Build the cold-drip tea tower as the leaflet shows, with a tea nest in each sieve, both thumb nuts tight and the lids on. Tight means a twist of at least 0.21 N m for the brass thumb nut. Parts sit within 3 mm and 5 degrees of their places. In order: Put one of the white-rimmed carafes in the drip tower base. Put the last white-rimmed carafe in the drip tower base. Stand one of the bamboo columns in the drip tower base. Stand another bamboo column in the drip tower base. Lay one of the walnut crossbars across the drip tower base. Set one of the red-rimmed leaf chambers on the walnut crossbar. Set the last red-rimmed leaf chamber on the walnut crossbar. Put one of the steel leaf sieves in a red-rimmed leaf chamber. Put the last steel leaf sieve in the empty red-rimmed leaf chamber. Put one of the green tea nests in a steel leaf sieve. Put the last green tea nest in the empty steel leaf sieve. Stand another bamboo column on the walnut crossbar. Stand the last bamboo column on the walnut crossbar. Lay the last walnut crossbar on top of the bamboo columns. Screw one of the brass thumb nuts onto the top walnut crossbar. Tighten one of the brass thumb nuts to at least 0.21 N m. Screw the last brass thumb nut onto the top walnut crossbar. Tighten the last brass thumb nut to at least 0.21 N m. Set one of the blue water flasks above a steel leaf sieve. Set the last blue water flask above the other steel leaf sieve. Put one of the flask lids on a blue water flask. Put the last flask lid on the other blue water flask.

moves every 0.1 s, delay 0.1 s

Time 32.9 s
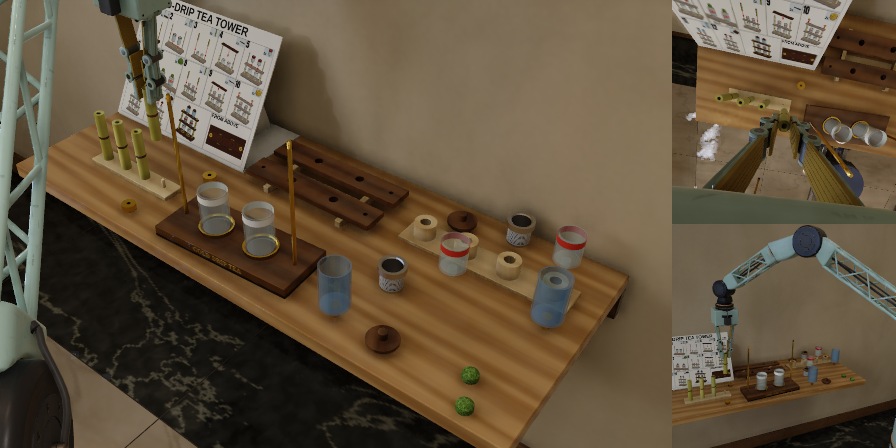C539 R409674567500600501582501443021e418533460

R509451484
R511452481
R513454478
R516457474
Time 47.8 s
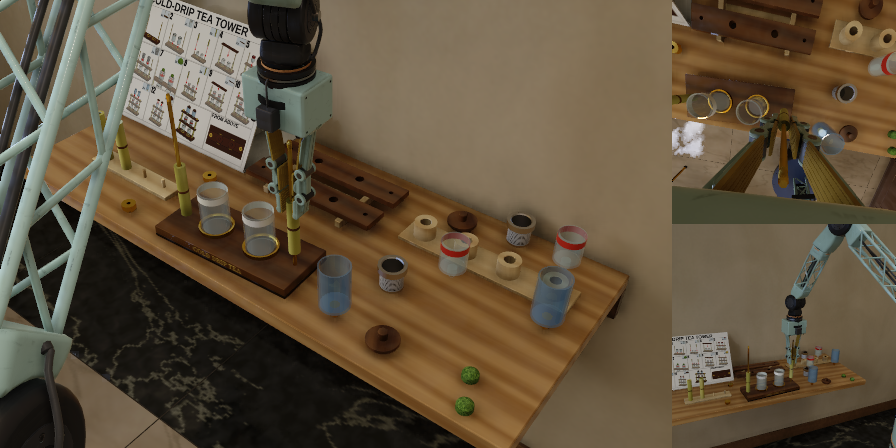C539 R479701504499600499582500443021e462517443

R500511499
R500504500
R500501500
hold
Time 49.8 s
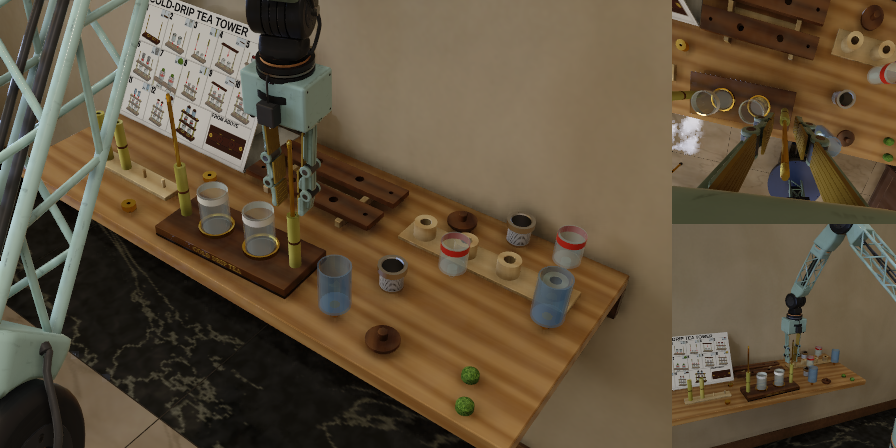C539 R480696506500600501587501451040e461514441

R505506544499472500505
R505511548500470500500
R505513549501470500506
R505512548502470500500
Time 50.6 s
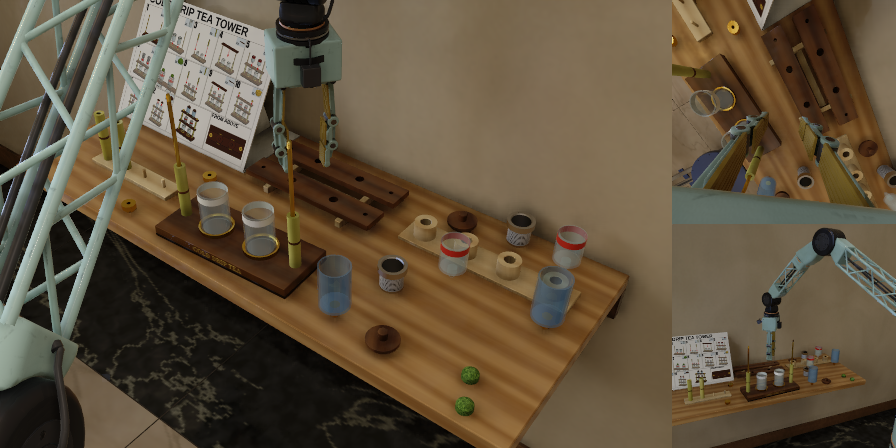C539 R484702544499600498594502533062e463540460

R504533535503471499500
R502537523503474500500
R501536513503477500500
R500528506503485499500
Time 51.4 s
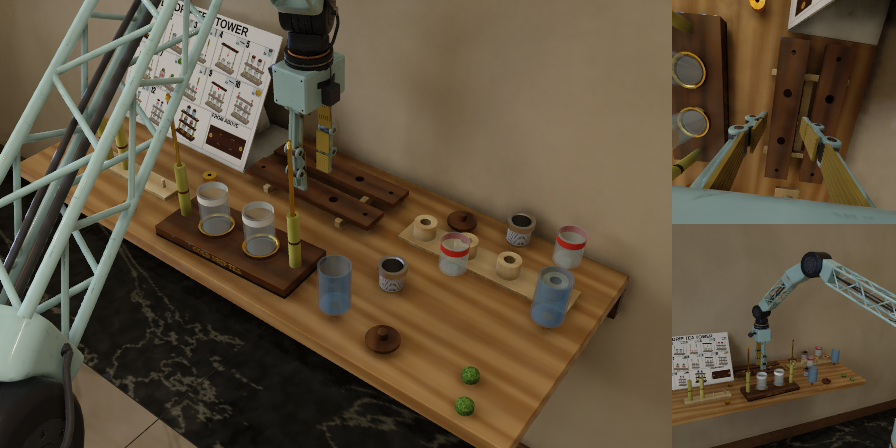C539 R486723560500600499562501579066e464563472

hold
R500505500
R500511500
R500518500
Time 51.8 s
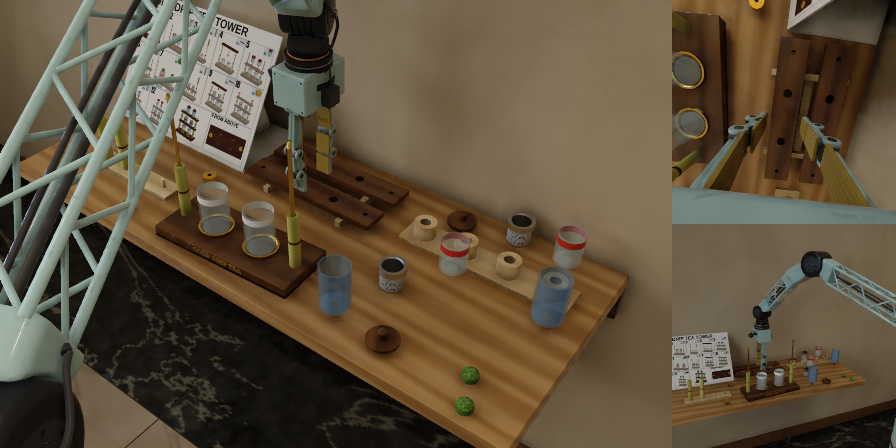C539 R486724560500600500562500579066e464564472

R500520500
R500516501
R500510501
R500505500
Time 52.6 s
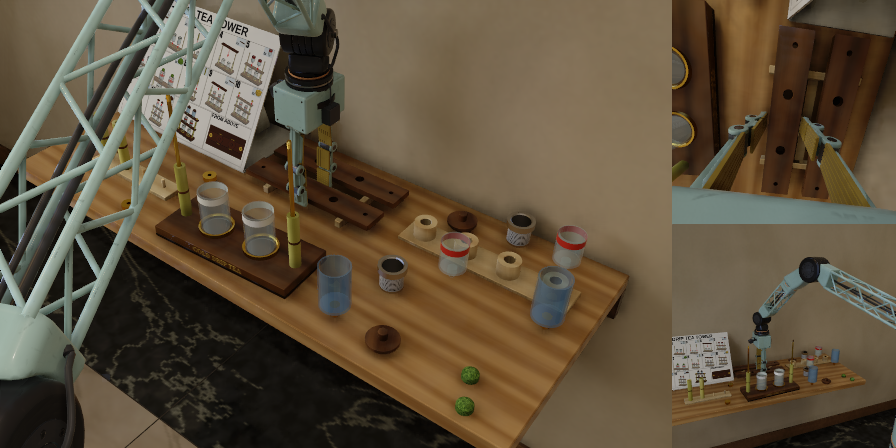C539 R486732560500600500562500579066e465569474

hold
hold
hold
hold
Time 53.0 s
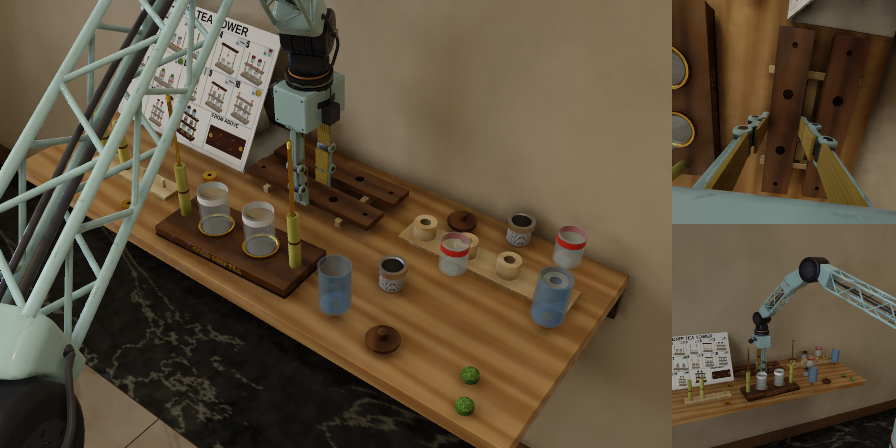C539 R486732560500600500562500579057e465569474

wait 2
R500494500
R500485500
R500470499
R499459498500499500500
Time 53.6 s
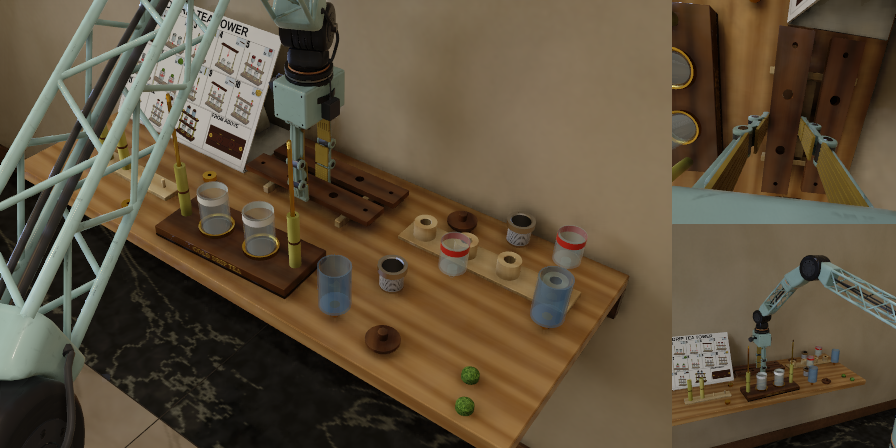C539 R486728560500600500562500579057e465567473

R496449496
R494447494
R491446491498499500500
R489447488
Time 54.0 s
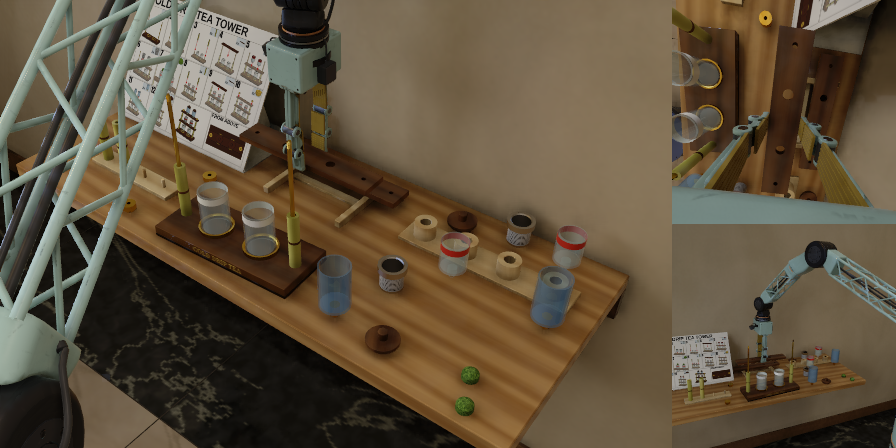C539 R484707558501600502561498579057e462551467

R486448485498499501500
R484450482498499501500
R481453478
R478455476498499500500
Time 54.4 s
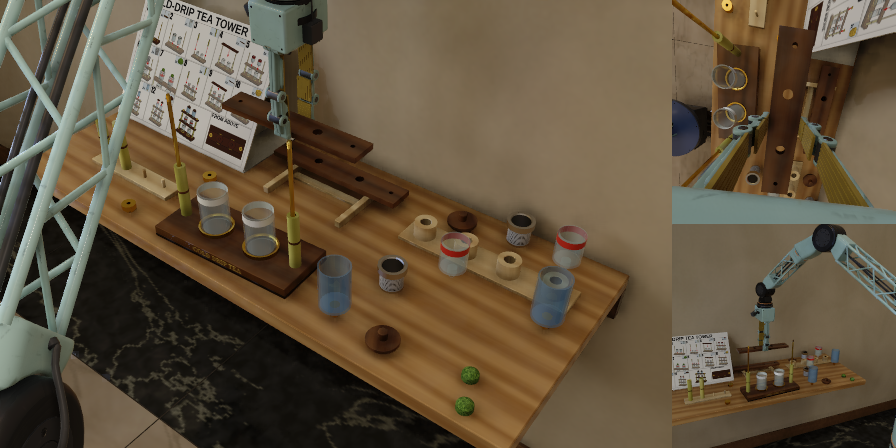C539 R478685551500600502560498580057e457533457

R475458474
R473460472498499501500
R473464470
R472466468497499501500
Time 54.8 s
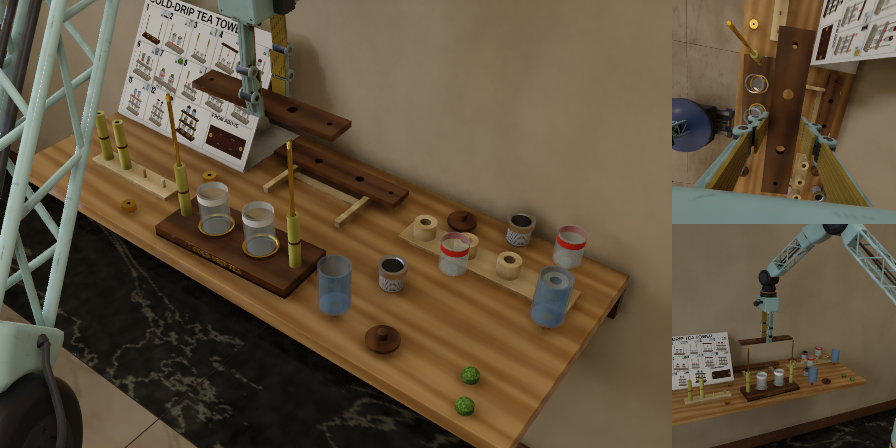C539 R467667539501600502559498581057e450516445

R470470468497499501500
R471476469
R477492475498499501500
R484507483
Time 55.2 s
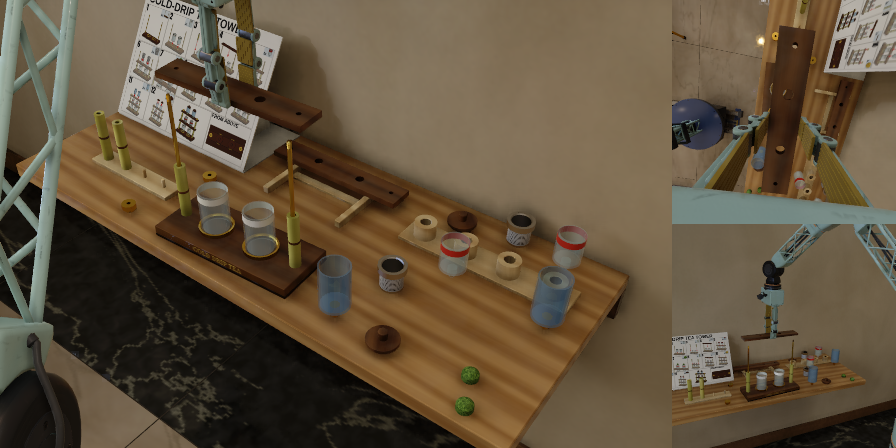C539 R455656526501600502558498582057e442502432

R492515491
R497514497
R500509500
hold
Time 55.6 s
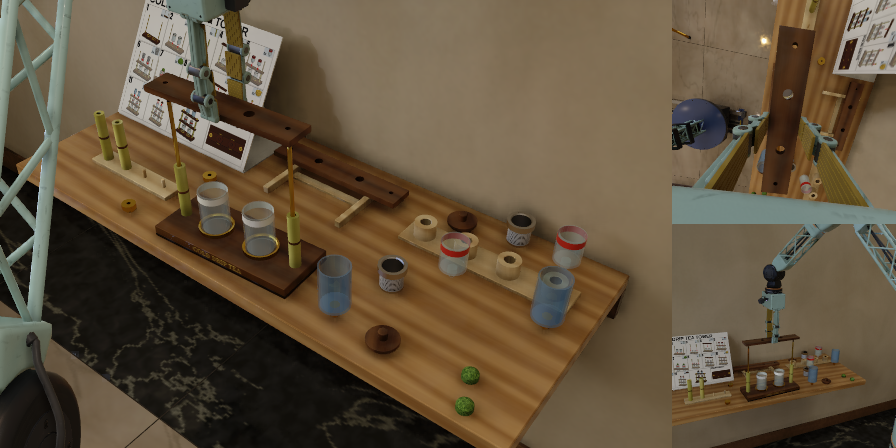C539 R452661523500600500557500582057e440501431

hold
hold
R500502500
R500504500
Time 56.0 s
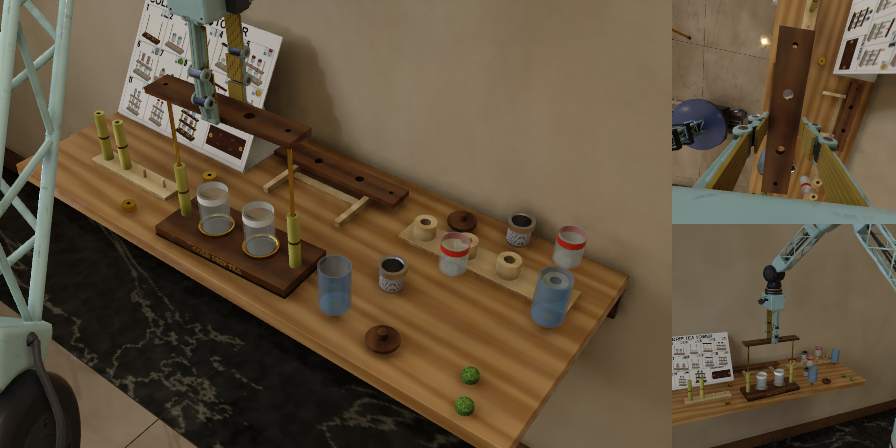C539 R452662523500600500557500582057e441502432

R500505500
R500505500
R500504500
R500504500
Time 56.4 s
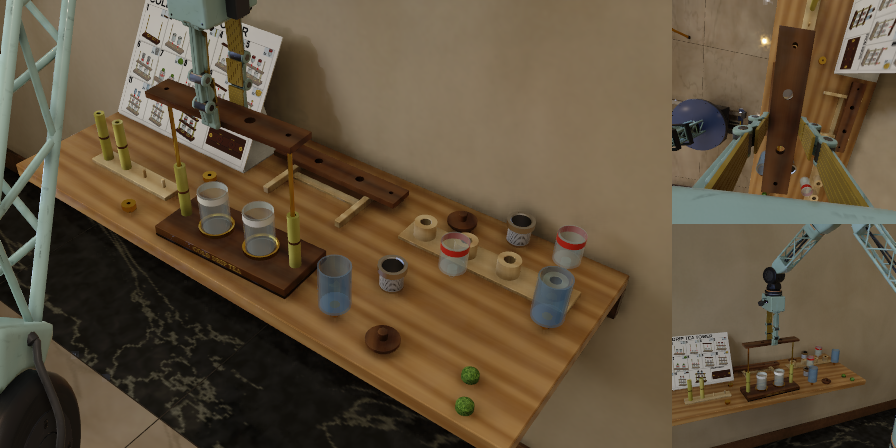C539 R452664523500600500557500582057e441503433

hold
hold
hold
R501501500
R501504500
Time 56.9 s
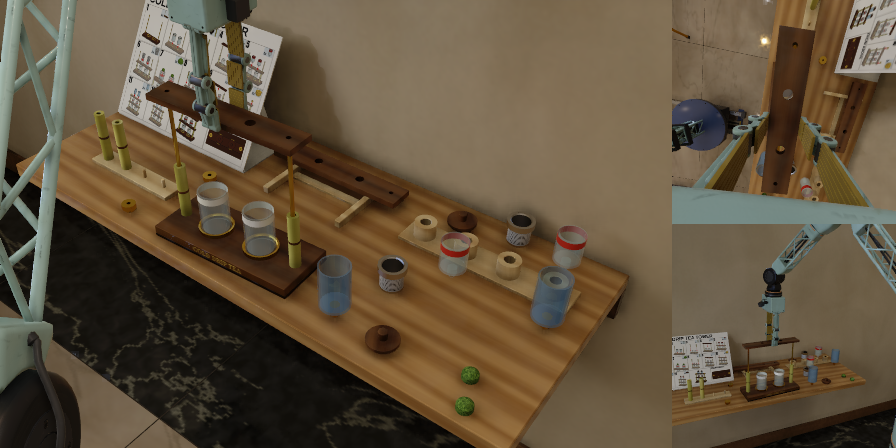C539 R452665523500600500557500582057e441503434

R500505501
R500505501
R500505500
R500505500
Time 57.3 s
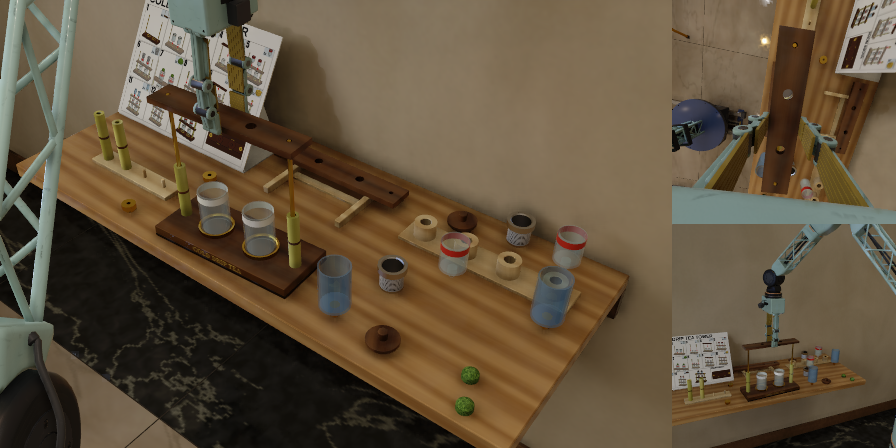C539 R452667523500600500557500582057e441504435

R500505500
hold
hold
R500503500
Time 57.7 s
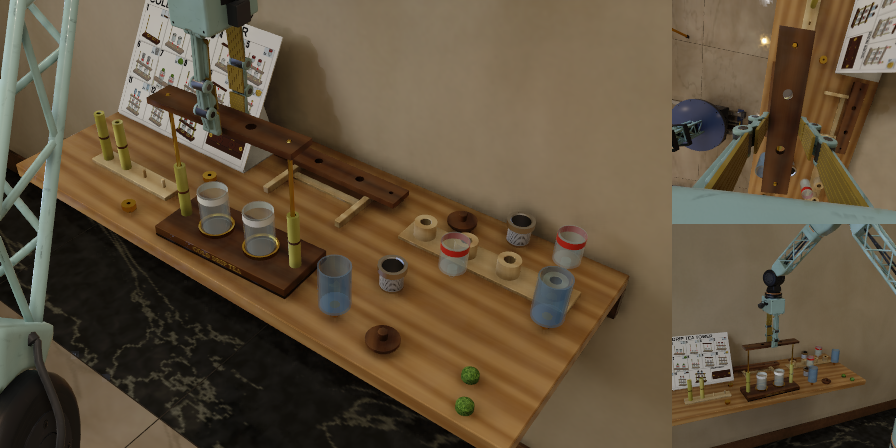C539 R452667523500600500557500582057e441504435

R500500500
R500497500
R500495500
R500495500
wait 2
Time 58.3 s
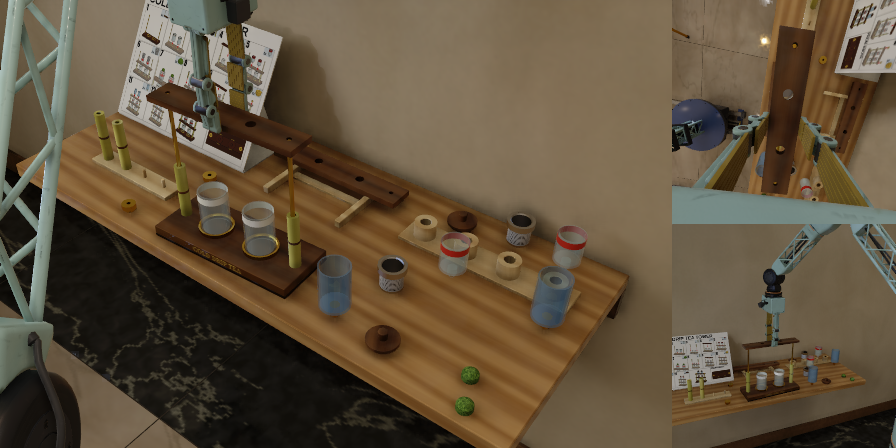C539 R452665523500600500557500582057e441504434

R500502500
R500504500
R500506500
R500505500
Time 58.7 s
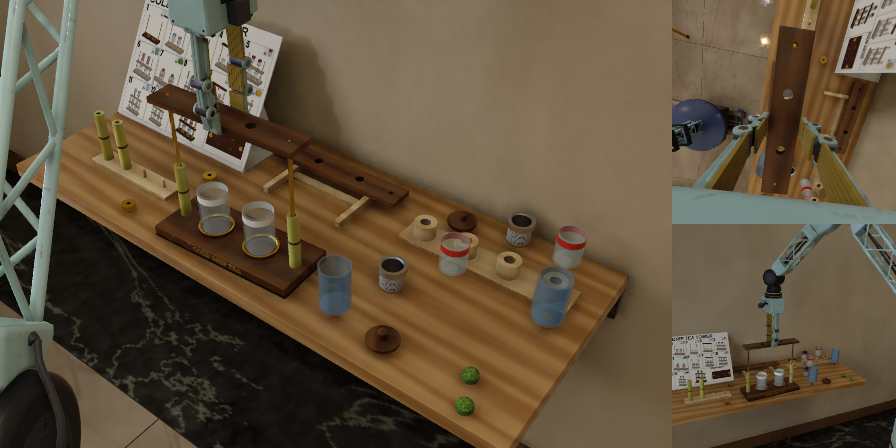C539 R452667523500600500557500582057e441504435

R500504500
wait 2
R500502500
R500499500
R500497500
R500495500
R500496500
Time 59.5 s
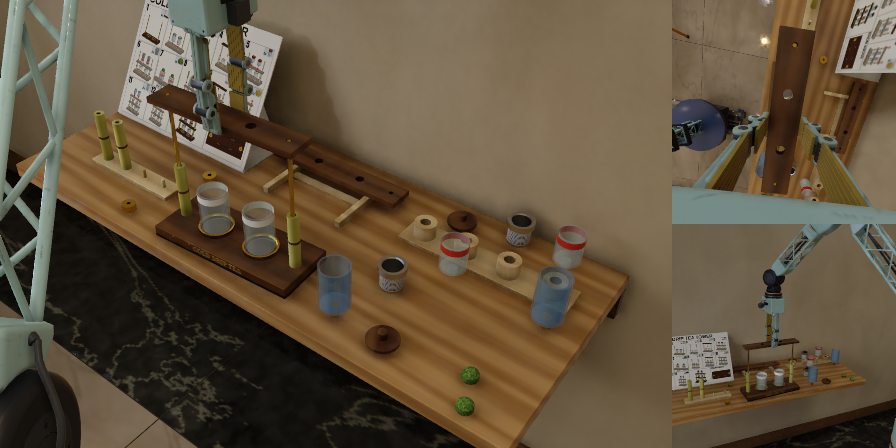C539 R452666523500600500557500582057e441504434

R500498500
R500499500
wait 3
R500502500
R500505500
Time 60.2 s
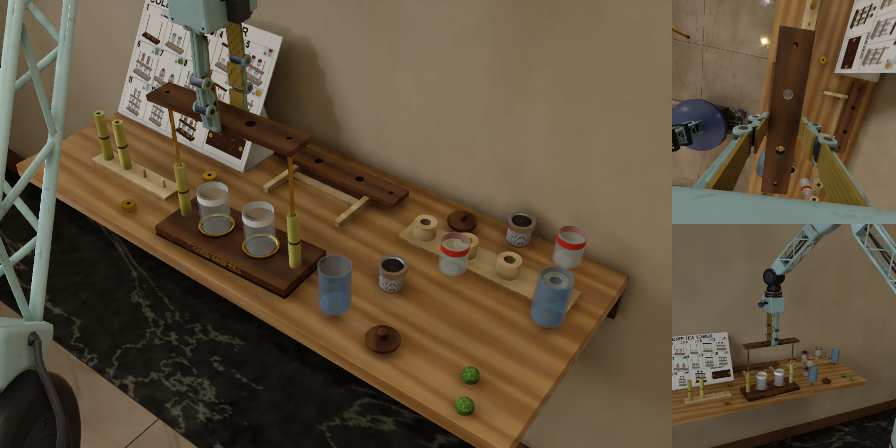C539 R452665523500600500557500582057e441504434

R500506500
R500505500
R500503500
hold
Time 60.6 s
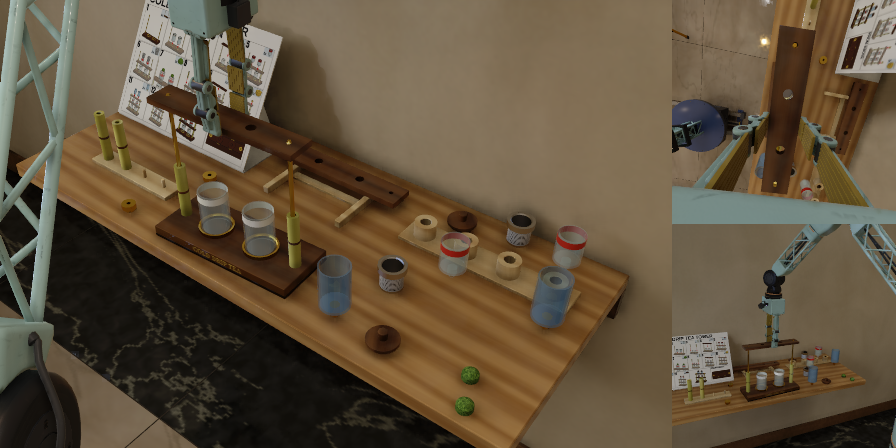C539 R452667523499600501557500582057e441504435

hold
R500499500
R500497500
R500494500
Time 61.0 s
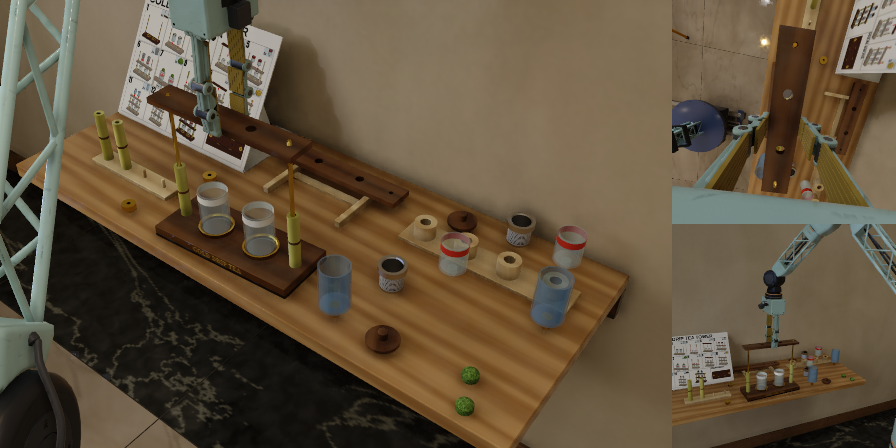C539 R452667523500600500557500582057e441504435

R500494500
R500496500499500500500
hold
hold
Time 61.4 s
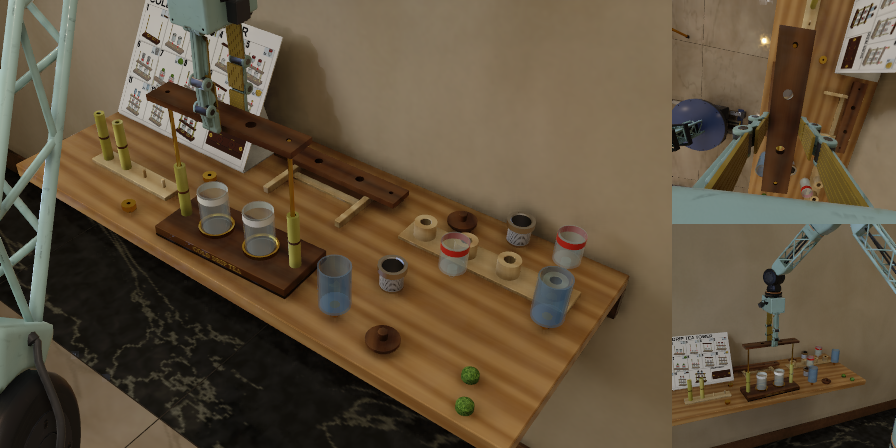C539 R452665523500600500557500582057e441504434

hold
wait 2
R500499499
hold
hold
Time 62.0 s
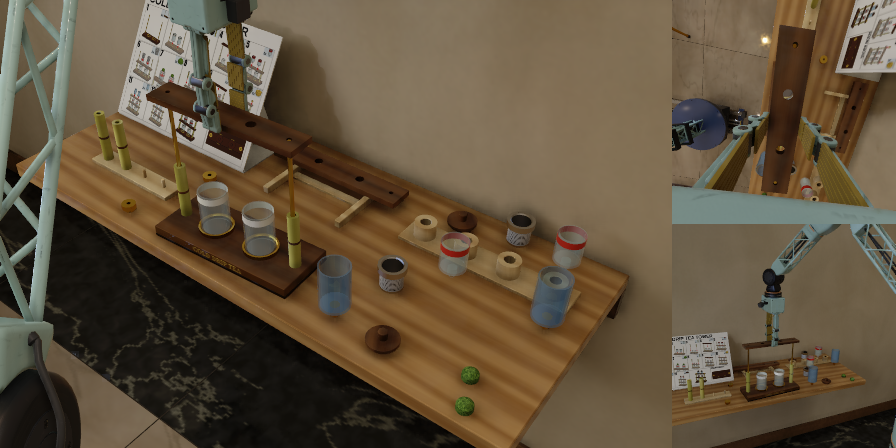C539 R452665523500600499557500582057e441504434

R500500500
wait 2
R500502500
R500505500500500499500
R500506501
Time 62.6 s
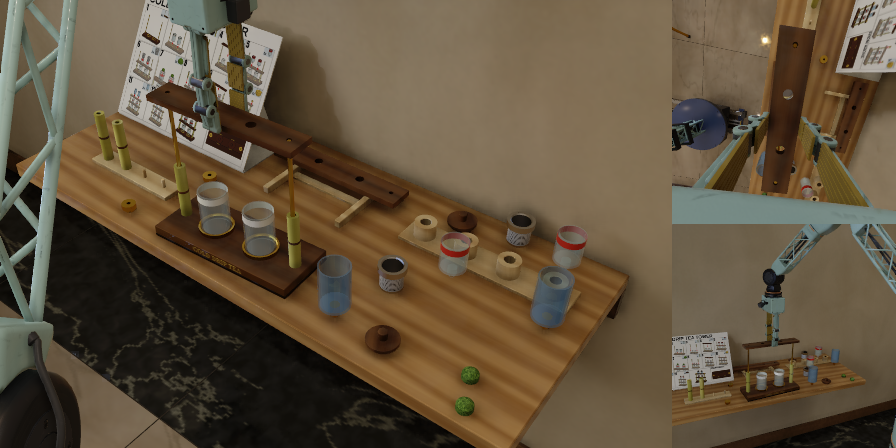C539 R452666523500600499557500582057e441504434

R499506501
R500503500
hold
hold
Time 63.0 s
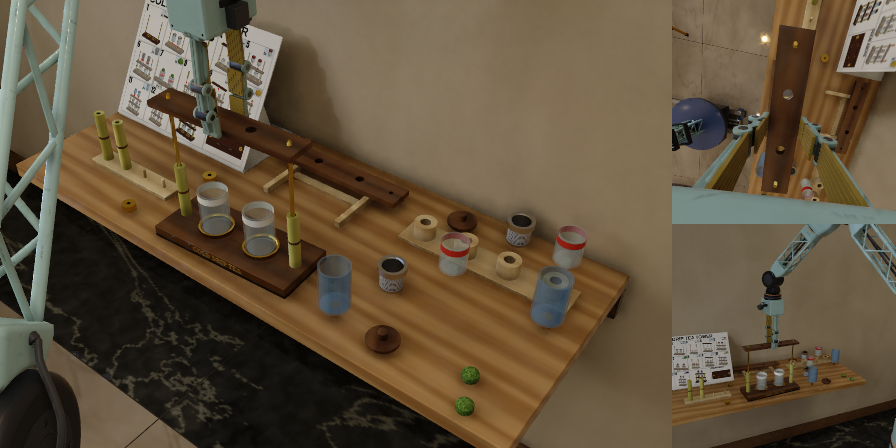C539 R452668523501600499557500582057e441505436

R500500500
R500501500
R500505500
R500511500
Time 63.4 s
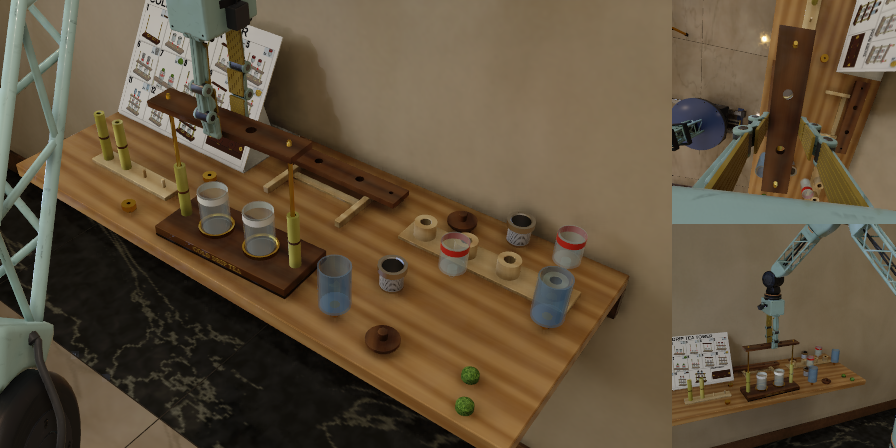C539 R452668523501600499557500582057e441506436

R500522500
R500530500
R500534500
R500535500
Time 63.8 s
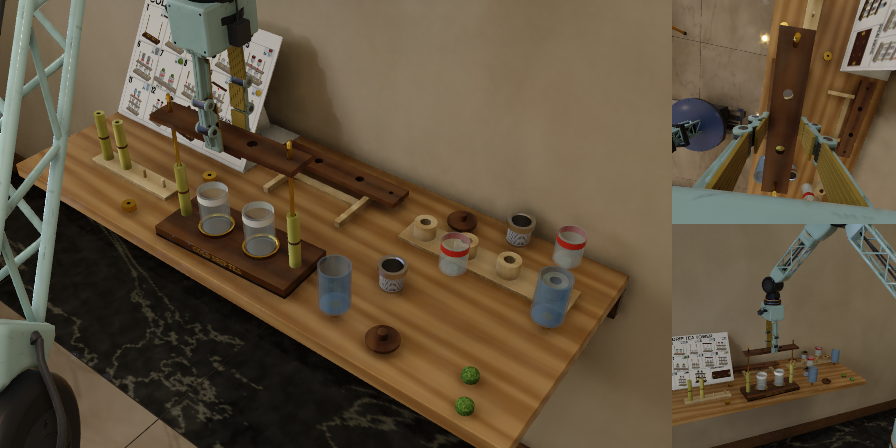C539 R452679523501600499557501582057e441512442

R500534500
R500534500
R500531499
R500526500
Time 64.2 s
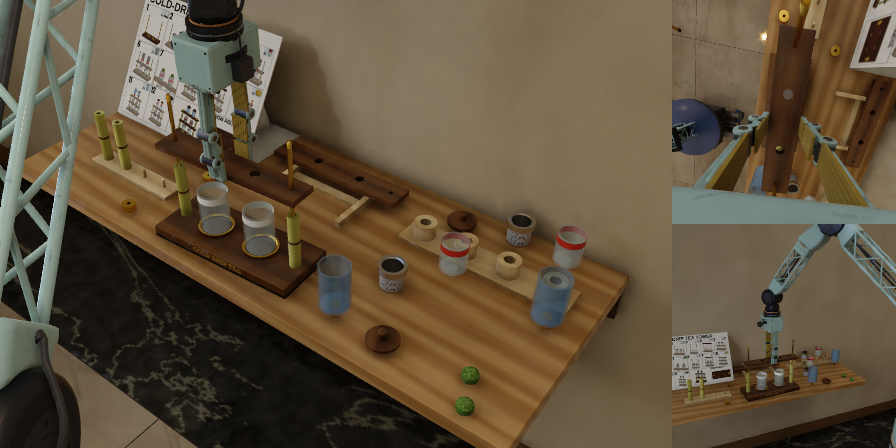C539 R452692523501600499557501582057e442518448

R500518500
R500510500
R500504500
hold
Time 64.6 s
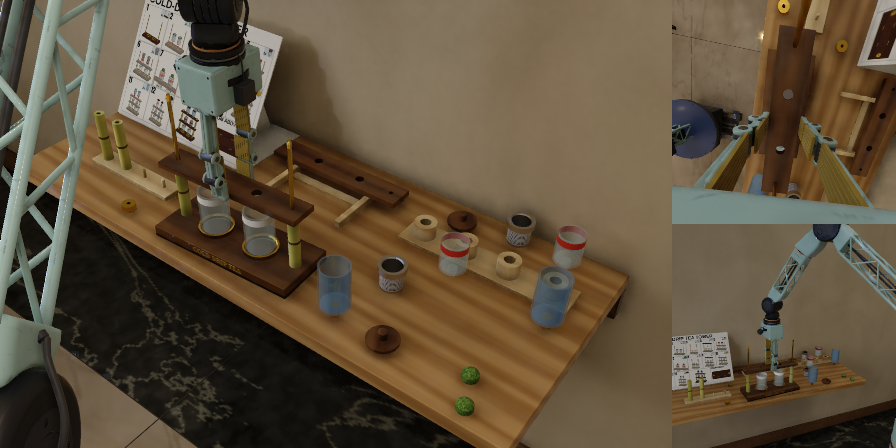C539 R452701523501600499557500582057e443523452

hold
R500500499500500500516
hold
hold
hold
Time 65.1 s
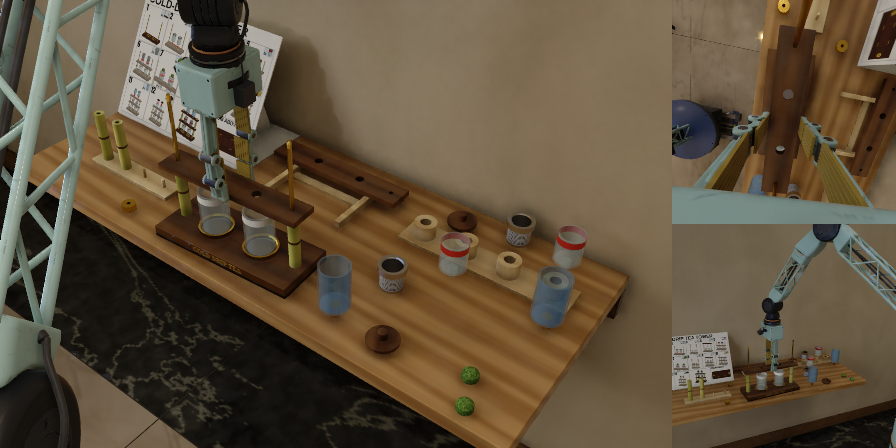C539 R452701523501600499557500582063e443523452

hold
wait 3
R500494500
R501488500
R504480501500503500500
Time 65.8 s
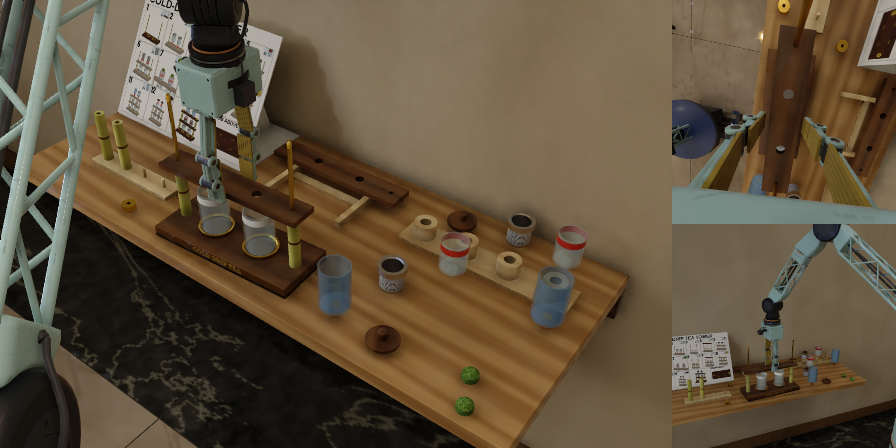C539 R452700523501600499557500582073e443521451

R509478504500506500500
R523482508500511500500
R537489512500516500500
R547496515500519501500
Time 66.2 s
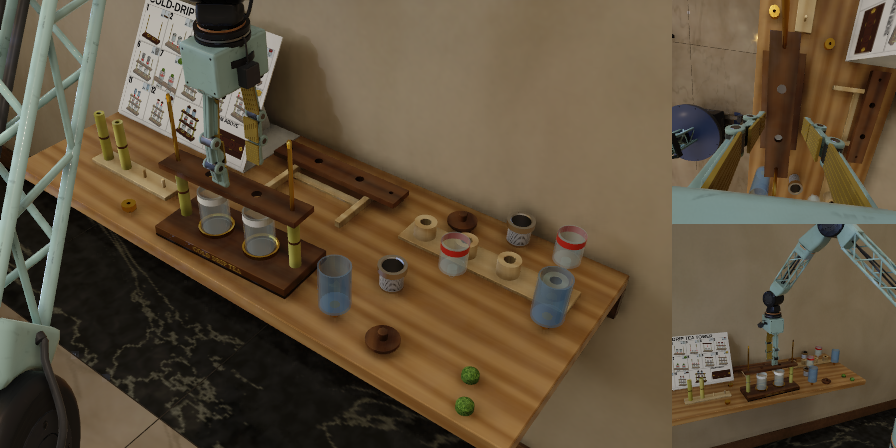C539 R456692524501600500564499576073e445518448

R550499515500520500500
R551502513500521500500
R551503509501521499500
R553503503501521499500
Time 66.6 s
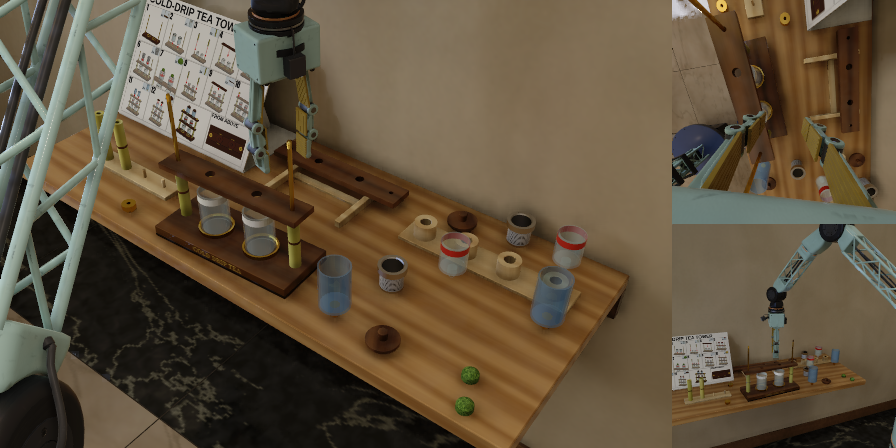C539 R480691531499600499586501550073e461525450

R552504497501520499500
R552503491501520499500
R550503486501520498500
R549504482501520498500
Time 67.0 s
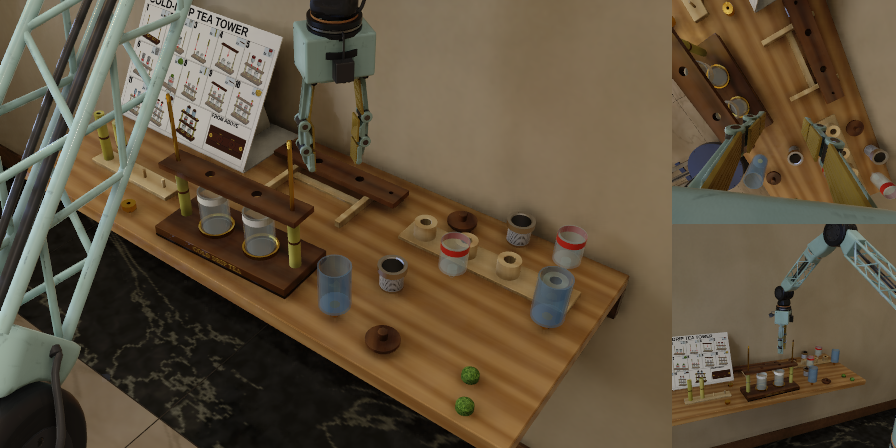C539 R503693528499600499598501522073e475528448

R548504479500520499500
R547503476500521499500
R546503473500521499500
R545504472500520499500
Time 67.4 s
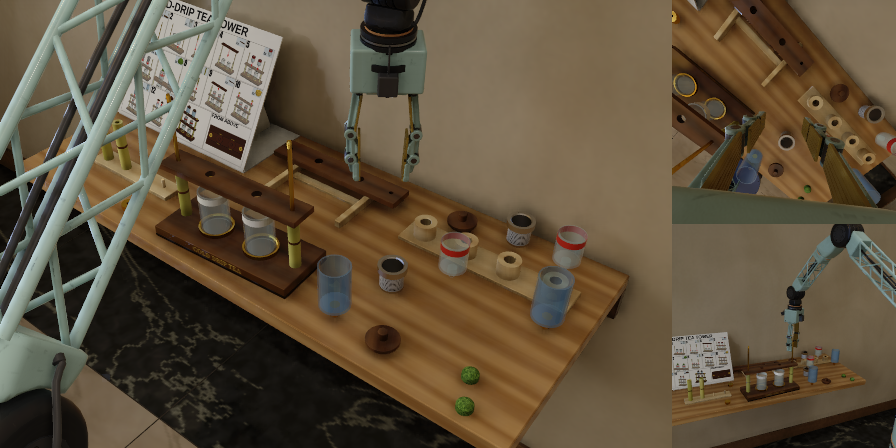C539 R521694520499600500600501494073e485528444

R544507472500520499500
R543511473499520499500
R542514474499520498500
R535521479499518498500
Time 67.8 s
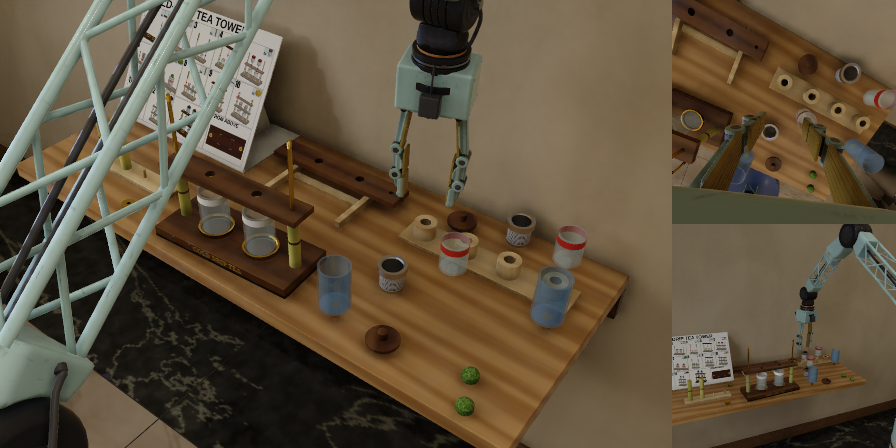C539 R542698507499600500592501460073e500530436

R525524484500515499500
R513522493500510499500
R504516497
R499507501500501498500
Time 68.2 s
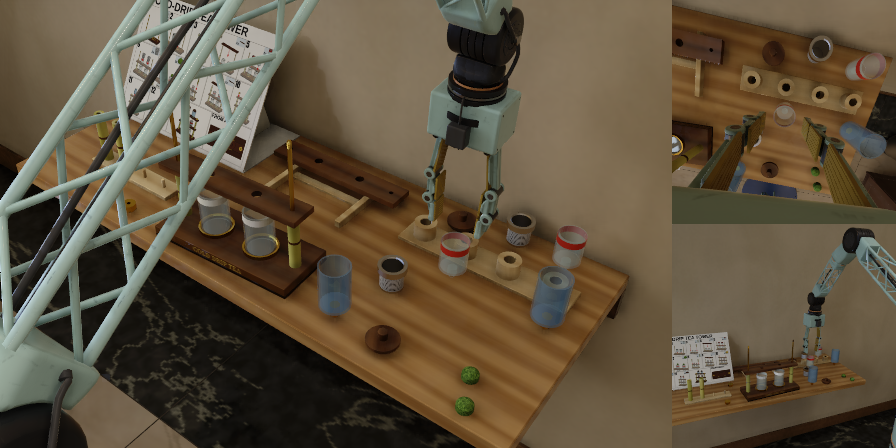C539 R551706501498600500583502444073e507534436

hold
R500500500
hold
R500501500
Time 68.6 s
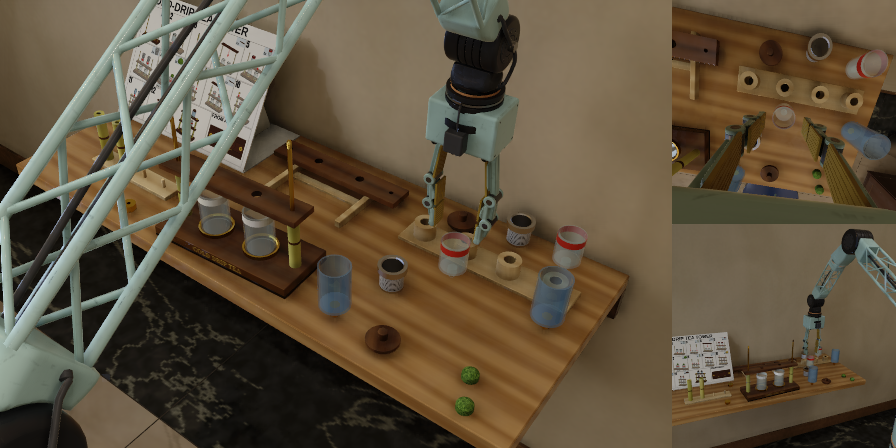C539 R551708501500600500582500443073e506535437

R500507500
R500514500
R500522501
R500525501
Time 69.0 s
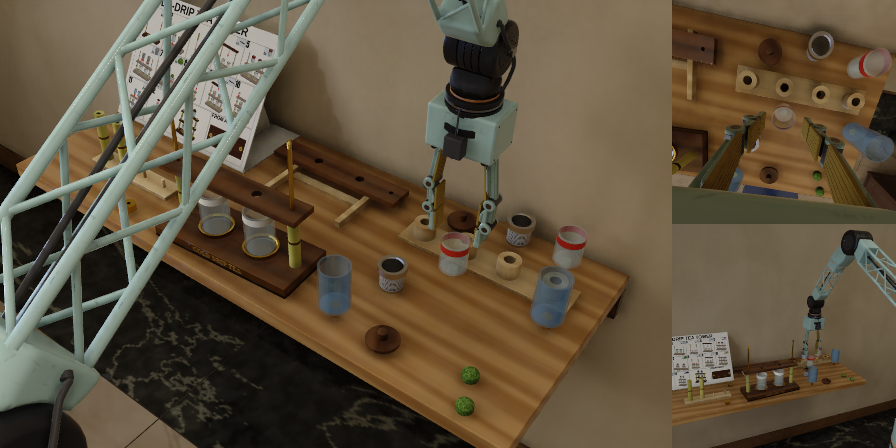C539 R551712501500600500582500443073e508539439

R500521501
R500514499
R500506499
R500502500
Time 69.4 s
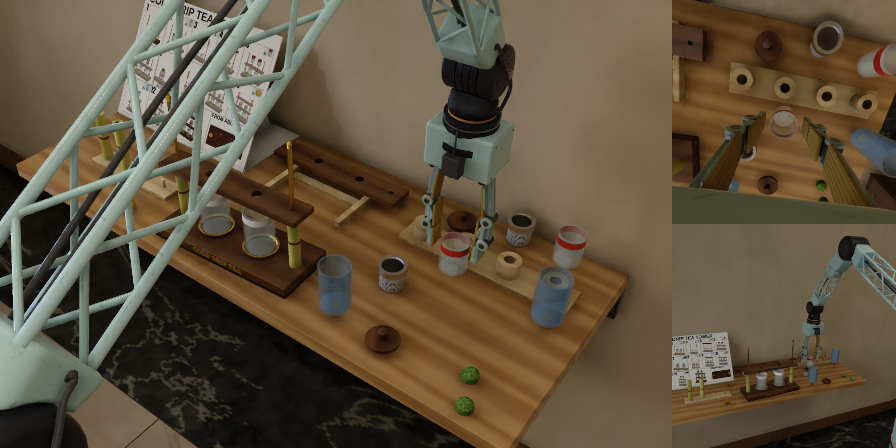C539 R551720501500600500582500443073e509543441

hold
R500499500500500500467
hold
R500500500
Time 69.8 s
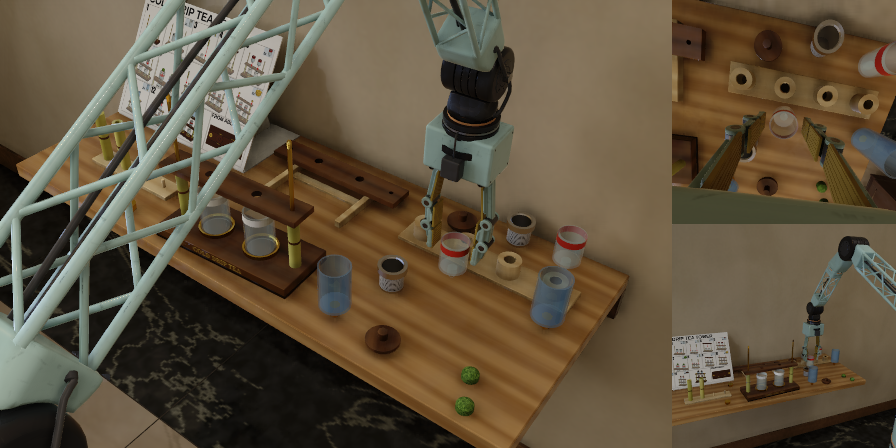C539 R551720501500600500582500443073e509543441

hold
hold
hold
hold
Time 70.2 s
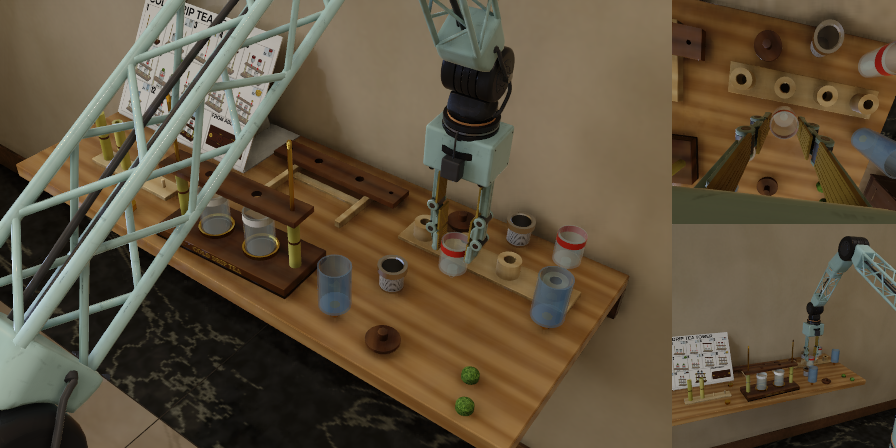C539 R551721501500600500582500443051e509543441

hold
R500493500
R499485501
R497471502
R494460503
R485453506
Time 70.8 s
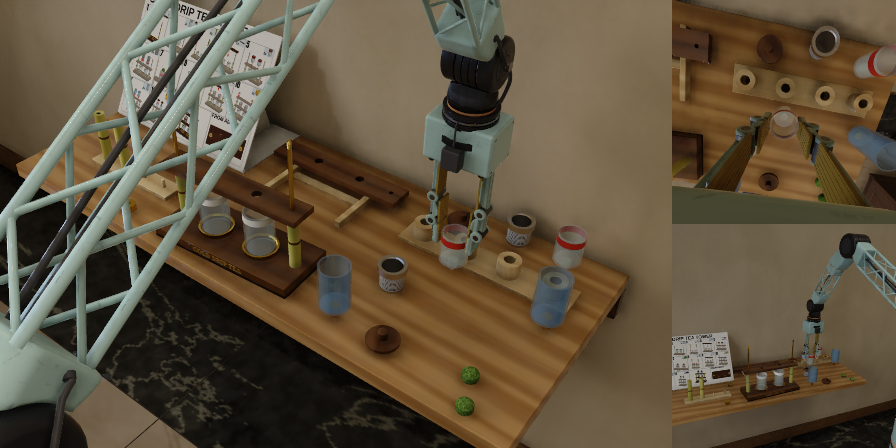C539 R551714502500600501582500443051e507539439

R477454511
R469460516
R463464519
R458470521
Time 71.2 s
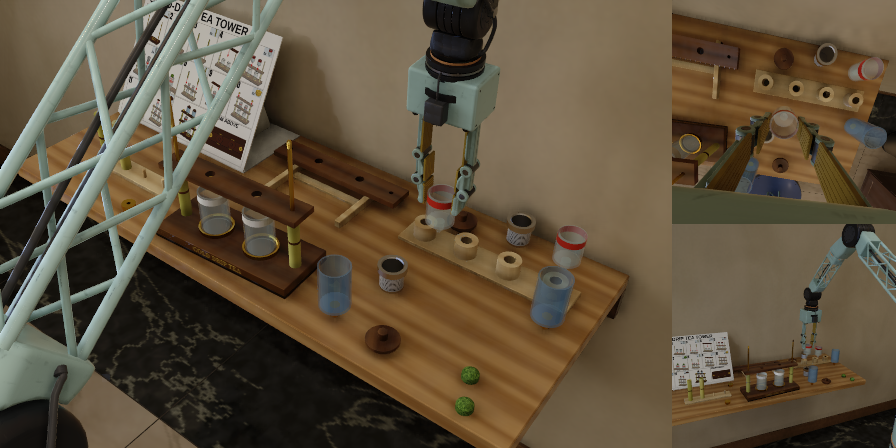C539 R540693507501600501582500443051e494524435

R456474522
R455479523
R453481523
R452483522
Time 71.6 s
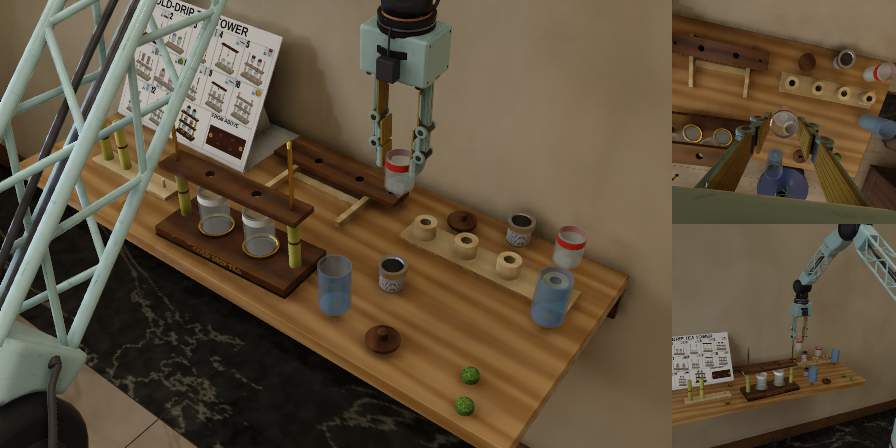C539 R523683515501600500582499443051e483519437

R452483521
R451482518
R450482515
R449483509
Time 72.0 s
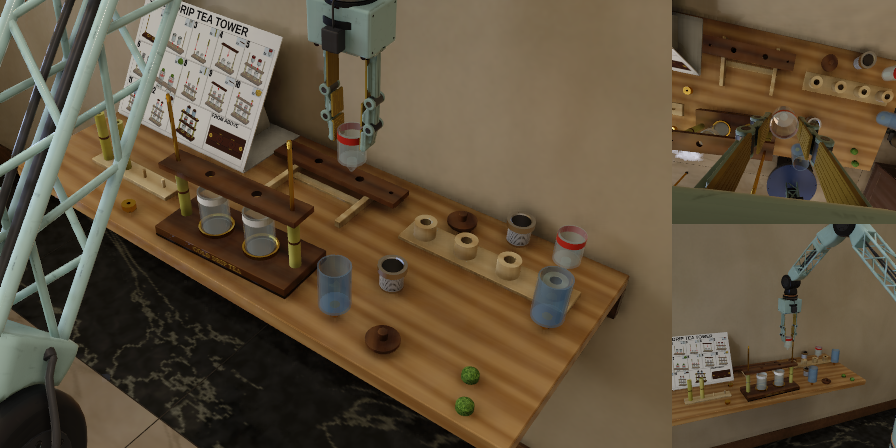C539 R502676525501600500582499443051e470516439

R449483503
R450484492
R452487481
R457496474
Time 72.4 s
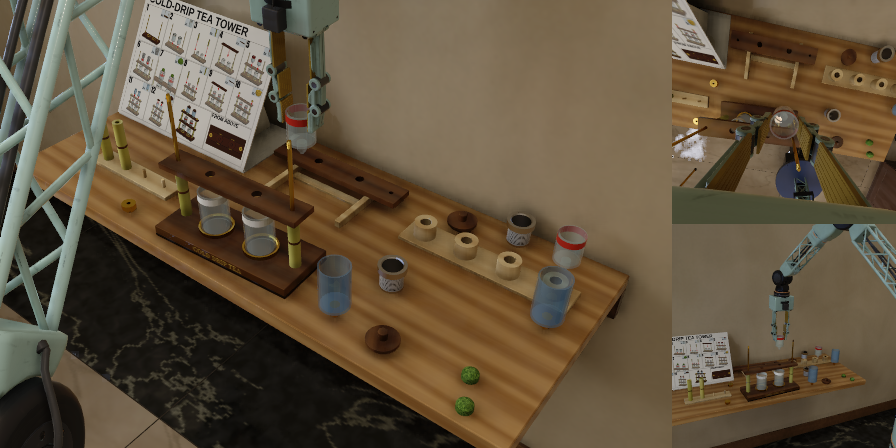C539 R480669526501600501582499443051e456509437

R463507473
R474523480
R486532488
R495530495
